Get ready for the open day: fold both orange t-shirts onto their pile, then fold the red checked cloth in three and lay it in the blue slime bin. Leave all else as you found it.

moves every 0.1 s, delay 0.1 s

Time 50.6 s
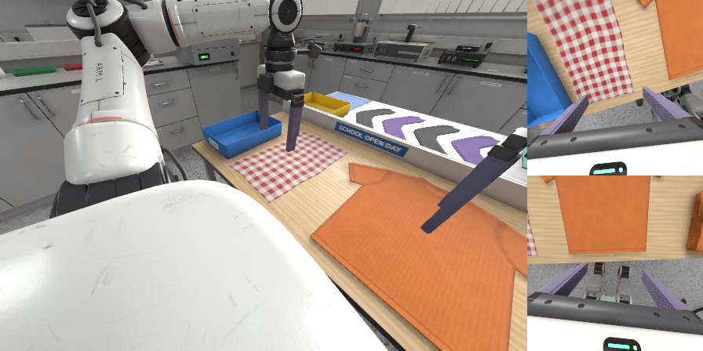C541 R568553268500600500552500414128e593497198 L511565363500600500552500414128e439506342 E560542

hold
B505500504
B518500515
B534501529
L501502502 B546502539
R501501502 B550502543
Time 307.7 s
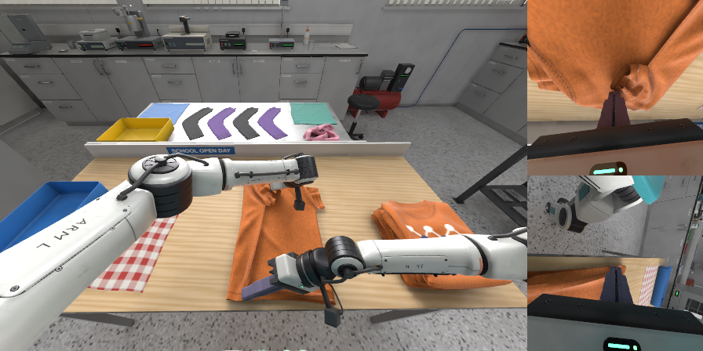C545 R491633273424563486436423499002e614569275 L516631363483584552405500469003e462554297 E500546

hold
hold
R500500500500500500513 L500500500500500500514
hold
hold
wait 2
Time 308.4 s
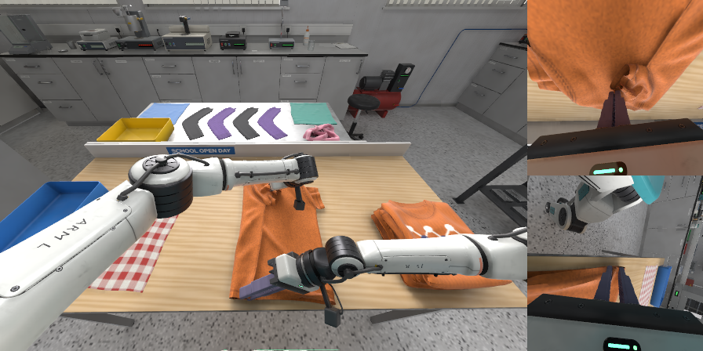C545 R491632273424563486436423499015e614569275 L516631363483584552405500469008e462554297 E500546

hold
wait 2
R504501500 L503501500
R510501501 L508502502501500499500
R513501501500500499500 L512503503502500498500
R514501501 L512503503502500498500
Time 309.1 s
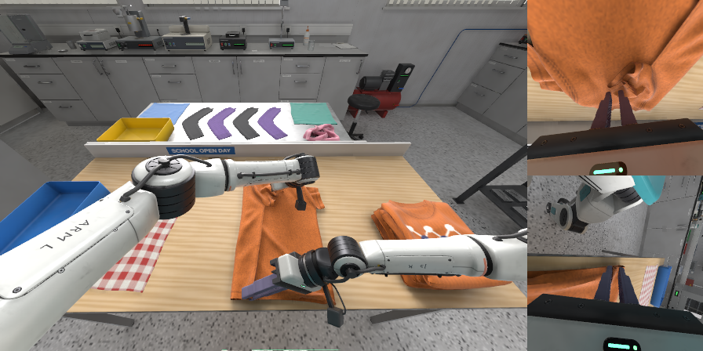C545 R493633273424563486436423499015e616568274 L517631364484584552405501469017e464555296 E500546

R513501500 L511501503502501498500
R512500500 L510499503502501498500
R510499499500500498500 L510498502501500497500
R508498499500500496500 L509496502500500496500
R507497500500500494500 L507493502499500496500
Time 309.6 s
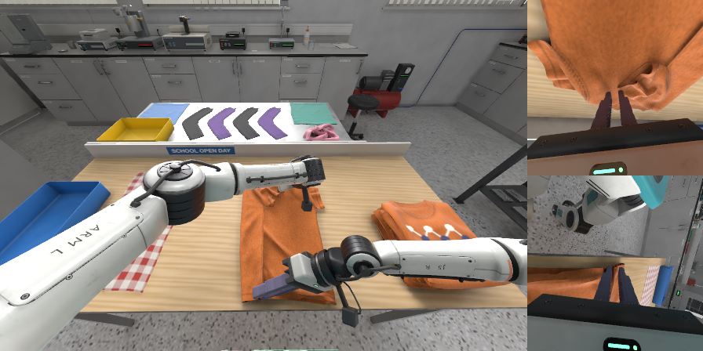C545 R500632273425564487435424499015e620565270 L523632365488583555405506470017e468556295 E500546

R507495500500500494500 L506491501499500496500
R509492501500500494500 L504490499499500495500
R511491501500500494500e503487504 L501489496498500495500e487491506
R514489503500500492500 L499488493496501497500
R518486505501501489500 L497487491494502499500
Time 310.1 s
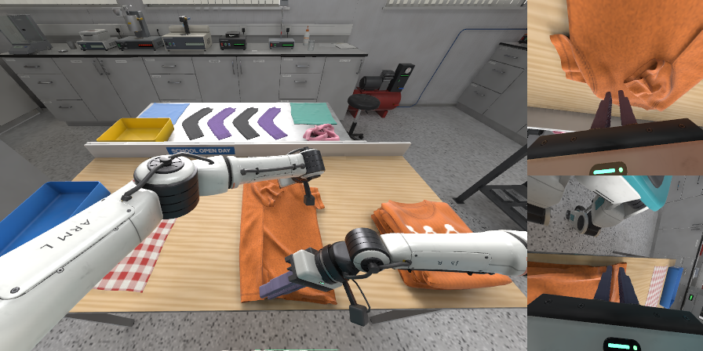C545 R504629274432572487427432499015e622560271 L526627365495585553406513469017e464553297 E500546

R521484507501501488500 L494486488492503500500
R524482508501500487500 L492485485491503500500
R527481510501500487500 L490485483490503500500
R529480510501501487500 L489484482490503500500
R523484508501501490500 L492488486493502500500
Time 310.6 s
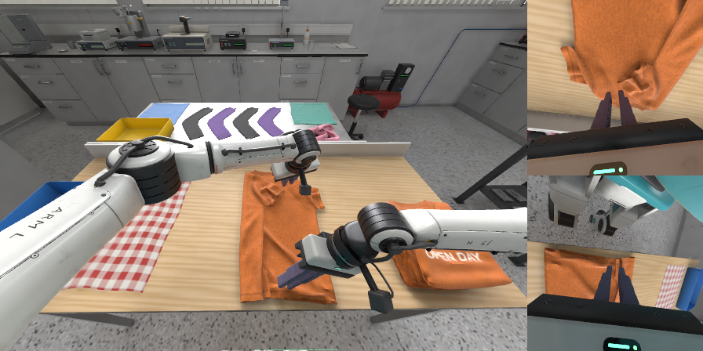C545 R517620278450586490413450499015e624550273 L523619358498592540404510473017e456548299 E500546

R510492503500500495500 L496495493496501500500
hold
hold
R500501500
hold
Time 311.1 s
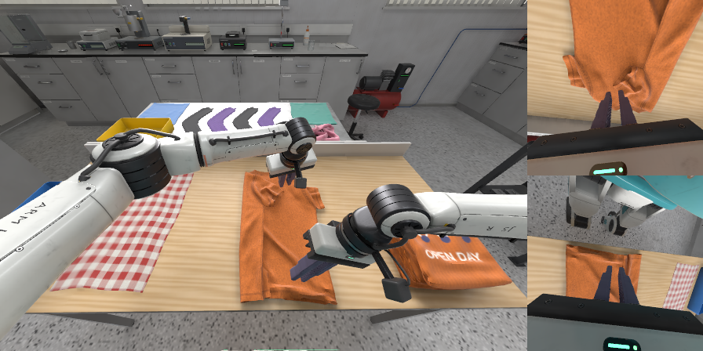C545 R523615280458590491409458499015e624546273 L521616354500594534404509474017e453546300 E500546

hold
R500501500
hold
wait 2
R494502499500500498500 L497499498
R487503498500500495500 L493499496498500500500
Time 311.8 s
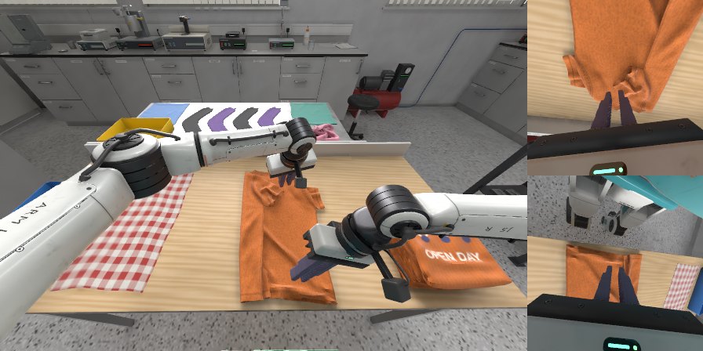C545 R523616280458590491409458499015e625546273 L521616354499594534404509474017e453546300 E500546

R483505498501500493500e472499530 L489498494497500500500
R481507497501500491500 L487498493496500500500
R479509496501500490500 L485498493496500500500
R478510496501500490500 L484499492496500500500
R479512496501500490500 L484499491496500500500
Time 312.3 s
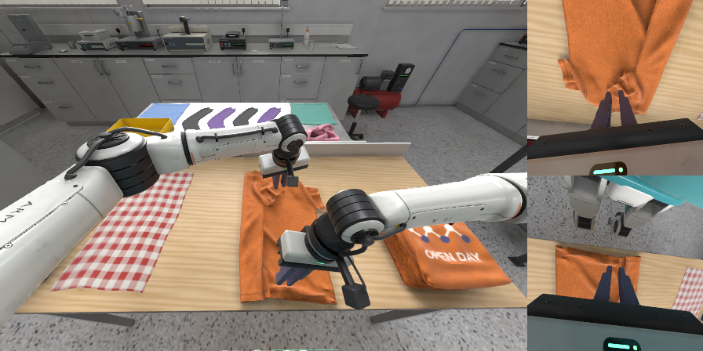C545 R514620278472596492404471498015e607547289 L515615350500596529404507474017e446546301 E500546

R480514496501500490500 L483500492496500500500
R482515496500500490500 L483500492496500500500
R483515496501500491500 L483500493496500500500
R485516496501500493500 L484500494497500501500
R488516496501500494500 L486500494497500501500
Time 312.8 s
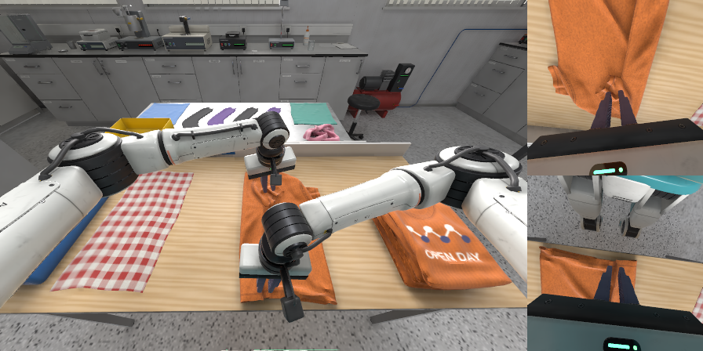C545 R503627276490599493400490498015e581550300 L505615346500598522404506473017e437546300 E500546

R490514497501500494500 L488500496497500500500e489498499
R492512498501500495500 L490500497e490498499
R496507499 L494500498499500500500e496499500
Le499499500
hold
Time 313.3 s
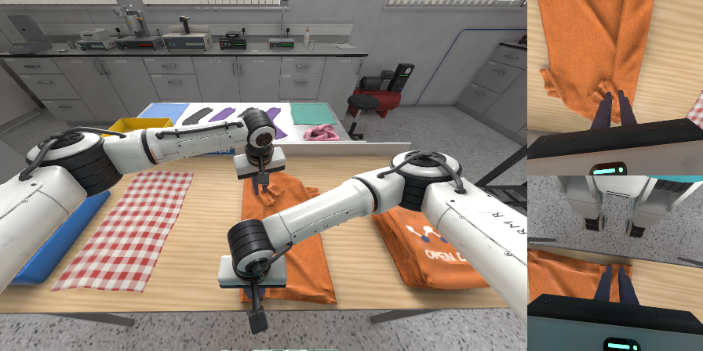C545 R498634274500600495400500498015e568554301 L500614344500598518404505473017e432546300 E500546

hold
hold
hold
hold
R499499500
hold
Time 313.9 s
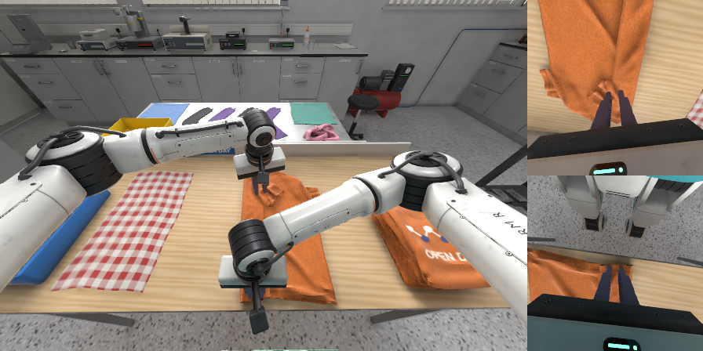C545 R498634274500600495400500498015e569554301 L499614344500598518404505473017e432545300 E500546

hold
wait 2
R500502500
hold
R500503500
hold
